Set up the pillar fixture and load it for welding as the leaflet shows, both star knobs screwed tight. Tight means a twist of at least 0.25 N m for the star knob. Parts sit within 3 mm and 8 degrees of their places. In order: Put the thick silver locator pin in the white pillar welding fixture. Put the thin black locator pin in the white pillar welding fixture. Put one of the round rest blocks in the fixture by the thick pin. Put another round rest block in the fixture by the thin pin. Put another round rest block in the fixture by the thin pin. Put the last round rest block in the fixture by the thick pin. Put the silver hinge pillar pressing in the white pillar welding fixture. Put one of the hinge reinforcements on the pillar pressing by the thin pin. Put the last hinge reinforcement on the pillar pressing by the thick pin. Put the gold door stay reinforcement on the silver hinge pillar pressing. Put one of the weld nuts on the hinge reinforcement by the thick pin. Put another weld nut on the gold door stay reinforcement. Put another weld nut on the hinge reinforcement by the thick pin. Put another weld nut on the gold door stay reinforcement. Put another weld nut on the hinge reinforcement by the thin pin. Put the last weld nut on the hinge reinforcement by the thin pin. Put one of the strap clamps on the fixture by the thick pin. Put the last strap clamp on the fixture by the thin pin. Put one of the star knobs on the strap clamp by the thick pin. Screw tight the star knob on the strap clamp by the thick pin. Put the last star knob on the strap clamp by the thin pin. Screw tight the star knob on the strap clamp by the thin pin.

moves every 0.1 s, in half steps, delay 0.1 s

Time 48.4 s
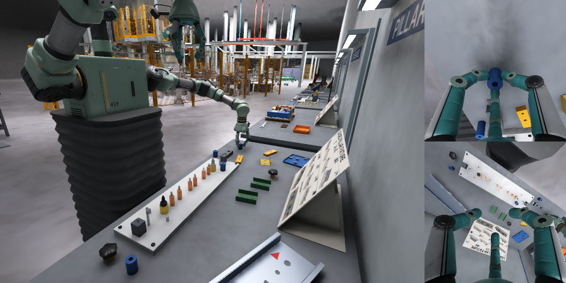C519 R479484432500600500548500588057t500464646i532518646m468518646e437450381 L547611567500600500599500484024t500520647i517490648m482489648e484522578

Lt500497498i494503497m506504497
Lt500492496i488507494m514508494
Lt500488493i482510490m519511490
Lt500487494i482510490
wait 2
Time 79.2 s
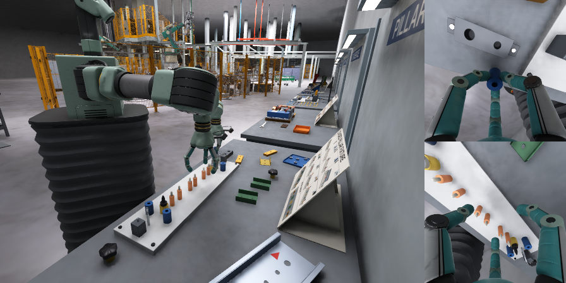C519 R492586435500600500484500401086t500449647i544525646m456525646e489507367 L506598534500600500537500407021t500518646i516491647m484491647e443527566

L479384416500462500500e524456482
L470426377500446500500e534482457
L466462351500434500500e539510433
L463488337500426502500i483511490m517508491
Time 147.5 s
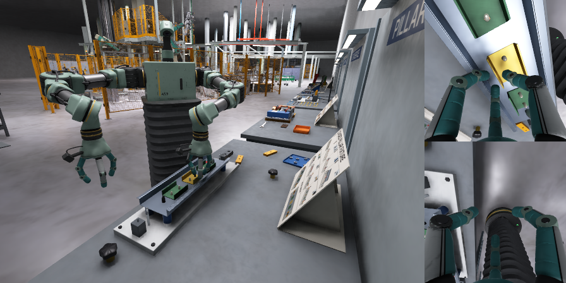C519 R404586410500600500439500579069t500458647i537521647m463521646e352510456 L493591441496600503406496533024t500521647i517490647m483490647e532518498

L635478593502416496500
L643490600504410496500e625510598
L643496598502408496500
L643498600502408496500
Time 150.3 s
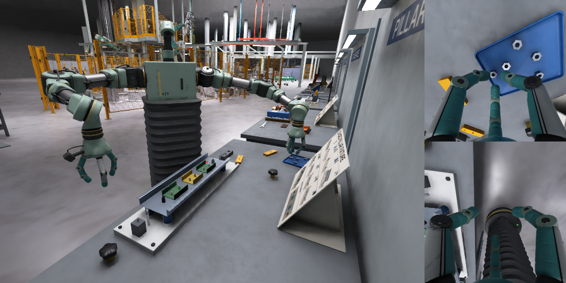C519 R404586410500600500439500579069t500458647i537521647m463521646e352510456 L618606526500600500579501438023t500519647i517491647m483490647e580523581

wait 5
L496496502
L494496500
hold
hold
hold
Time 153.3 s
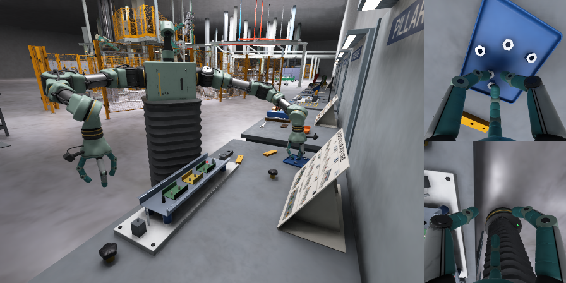C519 R404586410500600500439500579069t500458647i537521647m463521646e352510456 L620611520507600498520496402024t500519647i517491647m481490648e580526577

L471486512507500519500m501501500
L481490509m502501499
hold
Lm501500499
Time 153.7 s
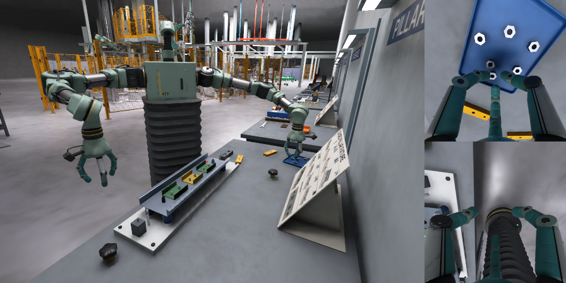C519 R404586410500600500439500579069t500458647i537521647m463521646e352510456 L617610522500600500520500402023t500519647i517491647m483491647e580525576

hold
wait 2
L498498504500472498500
L497498508500446498500
L497500510500422498500
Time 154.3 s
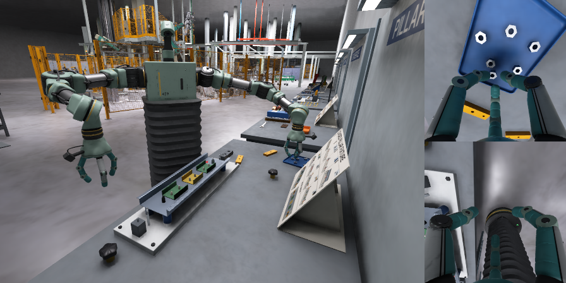C519 R404586410500600500439500579069t500458647i537521647m463521646e352510456 L617610522500600500537500407022t500519647i517491647m483491647e580525577

L497500510500418500500
L499508508500436500500
L500516506500460500500
L498524504
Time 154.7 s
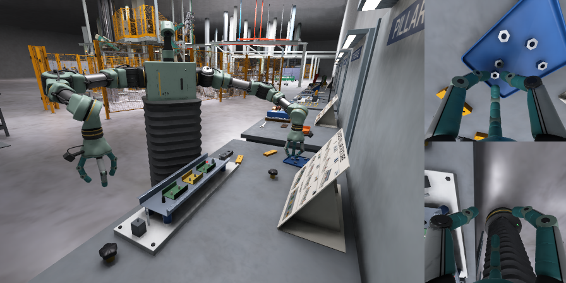C519 R404586410500600500439500579069t500458647i537521647m463521646e352510456 L617612523500600500566500425022t500519647i517491647m483491647e580526577

L496524502
L496516502
hold
hold
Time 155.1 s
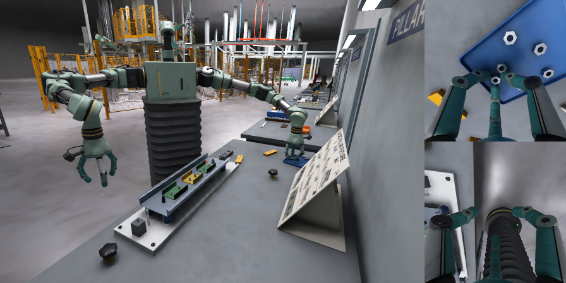C519 R404586410500600500439500579069t500458647i537521647m463521646e352510456 L617615523500600500567500426022t500519647i516491647m483491647e579528576

Lt500495500i496502500m504502500
Li495503500
L498500500t500494500m504502500
Lt500494500i495503500m505503500
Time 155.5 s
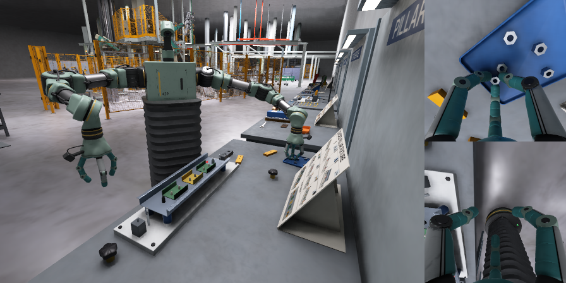C519 R404586410500600500439500579069t500458647i537521647m463521646e352510456 L617614523501600500567500426015t500515647i513492647m486492647e579528576

Lt500497498i496502498m504503498
Lt500494496i490506494m509506494
Lt500490494i485509491m514509491
Li486508492m513508492
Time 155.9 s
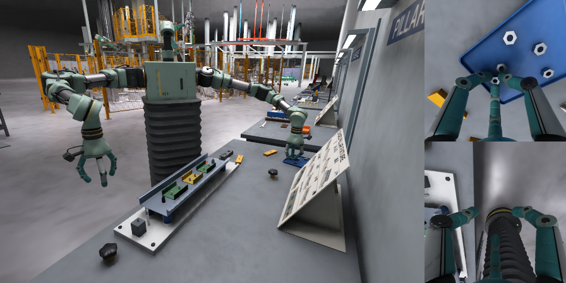C519 R404586410500600500439500579069t500458647i537521647m463521646e352510456 L617615523501600500567500426012t500514646i512493646m488493646e579528576

Lt500490495i487507492
hold
hold
L496476502
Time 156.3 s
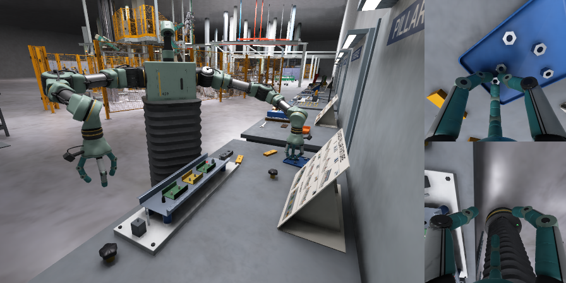C519 R404586410500600500439500579069t500458647i537521647m463521646e352510456 L617615523501600500567500426012t500513646i512494646m488493646e579528576

L494448502
L486406497500504500500
L471378490500508500500
L436372475500520500500
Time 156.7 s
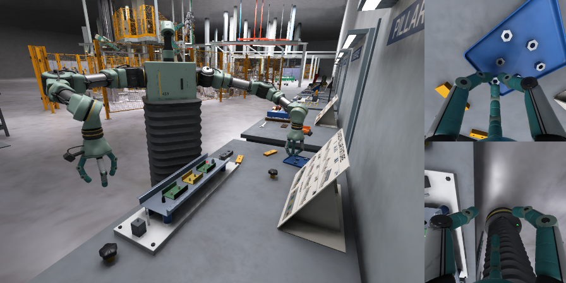C519 R404586410500600500439500579069t500458647i537521647m463521646e352510456 L616603522500600500566500425012t500513646i512494646m488493646e580522580

L399388460500530500500
L366424445500538500500
L349458436500544500500
L341482433500546500500
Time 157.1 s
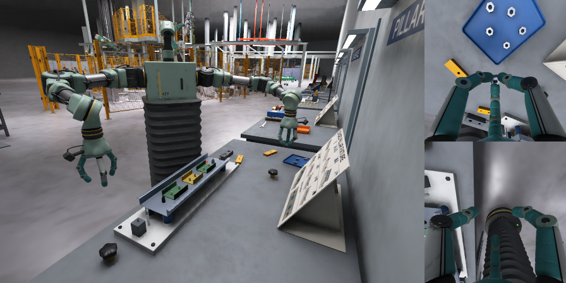C519 R404586410500600500439500579069t500458647i537521647m463521646e352510456 L594589513501600500547499412012t500513646i512494646m488493646e581517582

L337494431500548502500
L337496431500548502500
L335496431500548502500e491516409
L335496433500548500500
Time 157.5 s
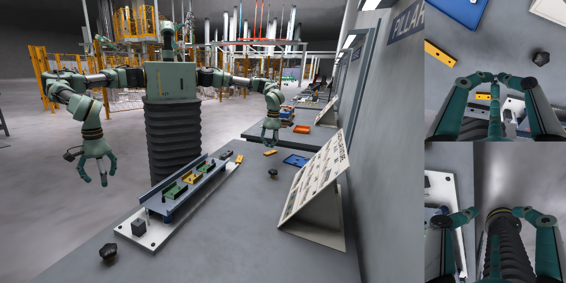C519 R404586410500600500439500579069t500458647i537521647m463521646e352510456 L571588502501600500525499403012t500513646i512494646m488493646e581519572

L335496433500548500500
L337496433500548500500
L337496431500548502500
L339498433500546502500
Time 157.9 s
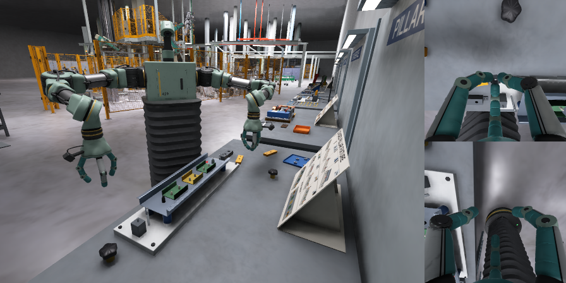C519 R404586410500600500439500579069t500458647i537521647m463521646e352510456 L544588491501600500498500400012t500513646i512494646m488493646e577522553

L339498431500546502500
L339498433500548500500
L339498433500548500500
L348504440500544500500
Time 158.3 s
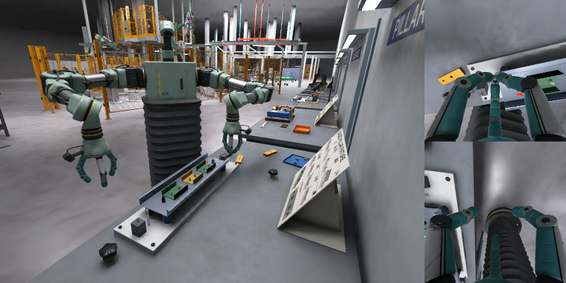C519 R404586410500600500439500579069t500458647i537521647m463521646e352510456 L518588479500600500471500404012t500513646i512494646m488493646e566524530

L366510445498538502500
L399516460498530502500
L434518473498520502500
L465518487
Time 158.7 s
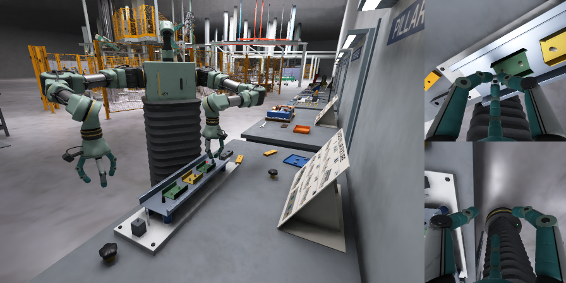C519 R404586410500600500439500579069t500458647i537521647m463521646e352510456 L498591470500600500453500412012t500513646i512494646m488493646e553526515

L484516497500506500500
hold
L500504502
hold
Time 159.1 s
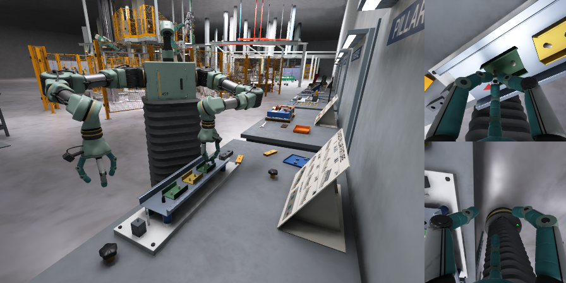C519 R404586410500600500439500579069t500458647i537521647m463521646e352510456 L496593470500600500451500413012t500513646i512494646m488493646e551527514

hold
hold
Li487506493m512509493
hold
hold
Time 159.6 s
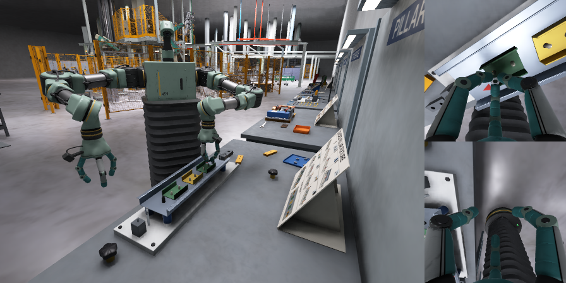C519 R404586410500600500439500579069t500458647i537521647m463521646e352510456 L496593470500600500451500413012t500513646i512493646m488493646e551528514

hold
hold
L504498504
hold
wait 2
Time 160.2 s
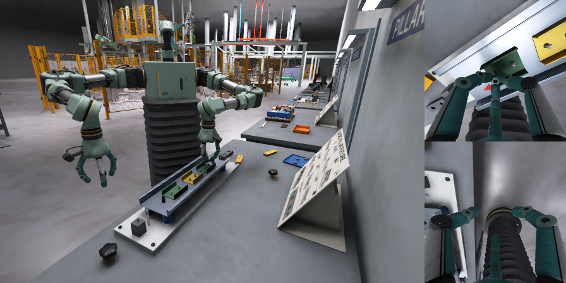C519 R404586410500600500439500579069t500458647i537521647m463521646e352510456 L497593470500600500451500413012t500513646i512493646m487493646e551528514

hold
L502500502
L504504504
L504508504
L504510504
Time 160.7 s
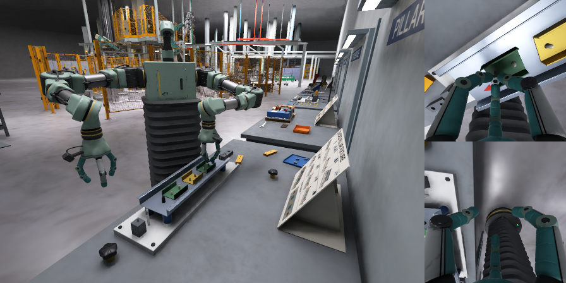C519 R404586410500600500439500579069t500458647i537521647m463521646e352510456 L497594470500600500451500413012t500513646i512493646m487493646e551528514

L504512504
L502512502
L502512502
L500512502
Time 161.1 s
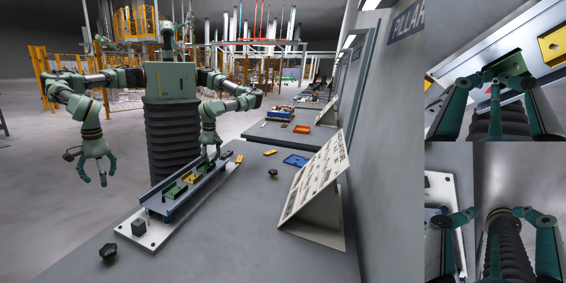C519 R404586410500600500439500579069t500458647i537521647m463521646e352510456 L497597470500600500451500413012t500513646i512493646m487493646e551529515

L500510504
L502506504
hold
hold
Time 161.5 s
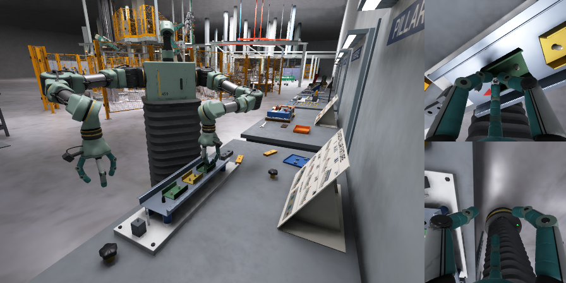C519 R404586410500600500439500579069t500458647i537521647m463521646e352510456 L497598470500600500451500413012t500514646i511493646m487493646e551530515

Lt500492496i491505495m510506494
Lt500497499i497502499m504502499
Lt500501500i501500500m499500500
Lt500502500i502499500m498499500
Lt500503500i503498500m497498500
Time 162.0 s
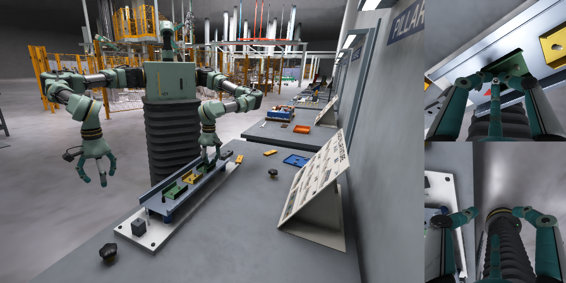C519 R404586410500600500439500579069t500458647i537521647m463521646e352510456 L497598470500600500451500413014t500516647i512493646m487493646e551530515

Lt500502499
Li504498501
Li505497501m497498500
hold
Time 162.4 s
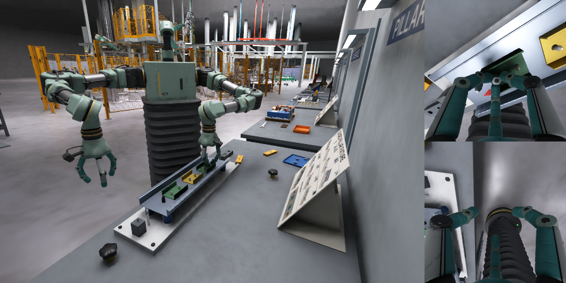C519 R404586410500600500439500579069t500458647i537521647m463521646e352510456 L497598470500600500451500413016t500518646i511493645m486492645e551530515

Li506497502m496498501
L502494502i507497502
L504478502i507497503m496498502
L512458505500498500500i508497503m496498502
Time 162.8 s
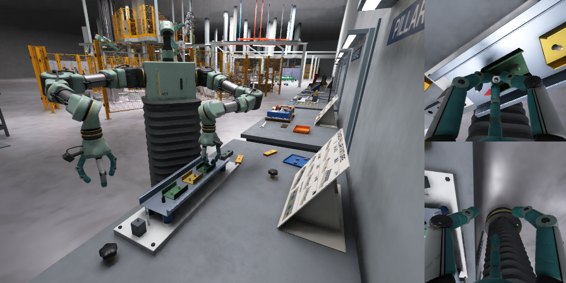C519 R404586410500600500439500579069t500458647i537521647m463521646e352510456 L497597470500600500451500413020t500518646i514491645m484491646e551530515

L543448515500492500500m498500501
L582450529500484500500i502500501m501501500
L621464542500478500500i498501500
L645478550500474500500t500501501i497501499
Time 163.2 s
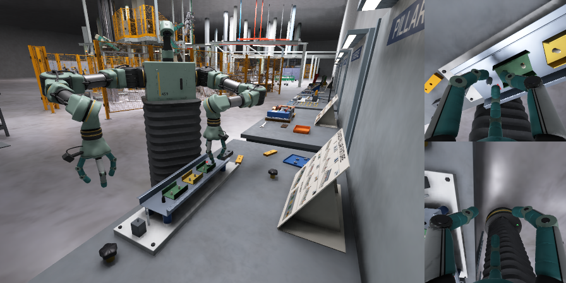C519 R404586410500600500439500579069t500458647i537521647m463521646e352510456 L511589474500600500459500409023t500518646i518490647m483491647e559524521

L656490555500472500500m501500500
L658496555500470500500
L658498553500470500500
L658498553500470500500
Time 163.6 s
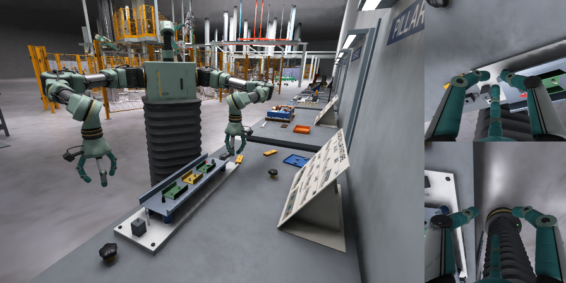C519 R404586410500600500439500579069t500458647i537521647m463521646e352510456 L537589483500600500475500403022t500519647i517490647m484491647e572521541

L658498553500470500500
L658498555500472500500
L658498553500472500500
L656498553500472500500
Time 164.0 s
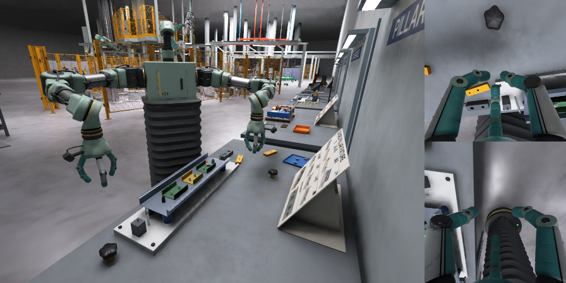C519 R404586410500600500439500579069t500458647i537521647m463521646e352510456 L560589490500600500489500401022t500519647i517490647m484491647e578519558

L656498553500470500500
L656498553500470498500
L656498553500470498500
L656500553500470498500
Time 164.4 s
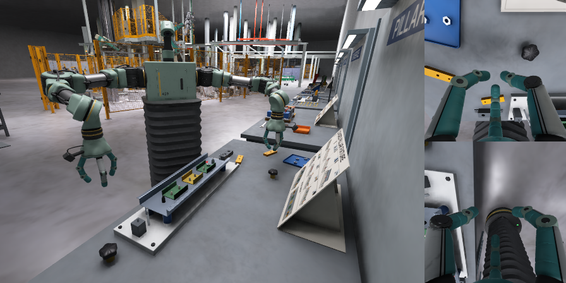C519 R404586410500600500439500579069t500458647i537521647m463521646e352510456 L586589499500600500506500400022t500519647i517490647m484491647e581517568

L654512552500472498500
L647530550500472498500
L619556542500478498500
L586574531500484498500
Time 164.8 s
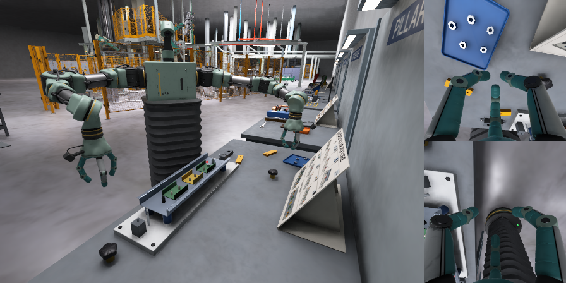C519 R404586410500600500439500579069t500458647i537521647m463521646e352510456 L610593507500600500522500402022t500519647i517490646m484491647e581518569

L547572518
L521558510498496498500
L506536502498498498500
L500522502
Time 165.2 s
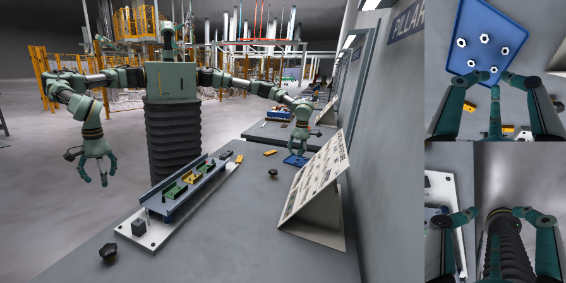C519 R404586410500600500439500579069t500458647i537521647m463521646e352510456 L617605509500600500526500403022t500519647i517490647m484491647e579524566

hold
hold
L498498502
hold
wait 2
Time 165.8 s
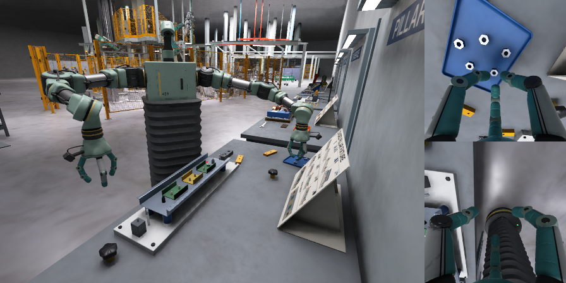C519 R404586410500600500439500579069t500458647i537521647m463521646e352510456 L617606509500600500526500403022t500519647i517490647m484491647e579525565

hold
hold
hold
L494496502
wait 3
L494514504
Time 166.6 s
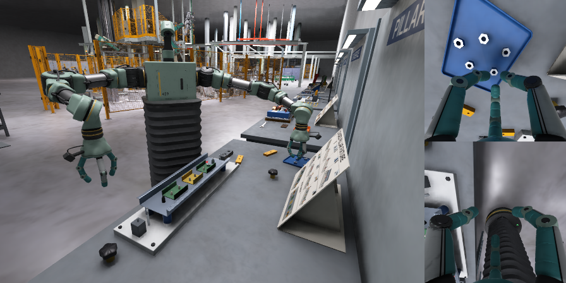C519 R404586410500600500439500579069t500458647i537521647m463521646e352510456 L617606509500600500526500403022t500519647i517490646m484491647e579524566

L492530505
L492538505
L494534506
L496528504500500502500
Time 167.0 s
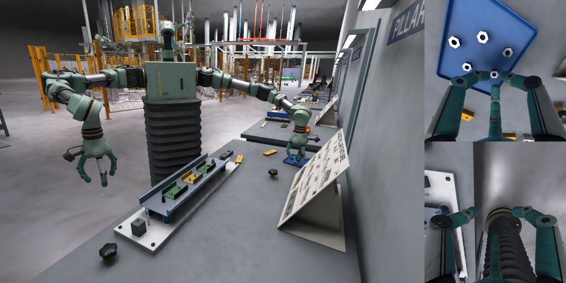C519 R404586410500600500439500579069t500458647i537521647m463521646e352510456 L616612510500600500526500403022t500519647i517490647m484491647e578527565

L496524502
L498516502
hold
hold
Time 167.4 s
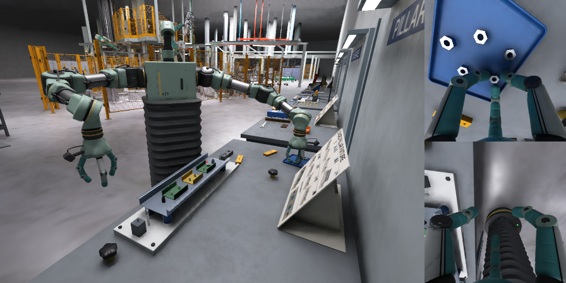C519 R404586410500600500439500579069t500458647i537521647m463521646e352510456 L616615510499600500526500403022t500519647i516490646m484491647e577529563

hold
Lt500495500i496502500m505502500
hold
Lt500495500i496502500m505502500
Lt500495500i496503500m505503500
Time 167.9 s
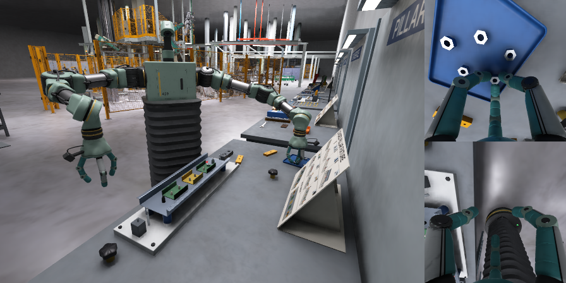C519 R404586410500600500439500579069t500458647i537521647m463521646e352510456 L616615510499600500526500403014t500515647i514492647m487493647e577529564

Lt500497498i497502498m504502498
Lt500493496i491505495m509505495
Lt500490494i487508492m513508491
Lt500489495i487508492m513508492
Lt500490495
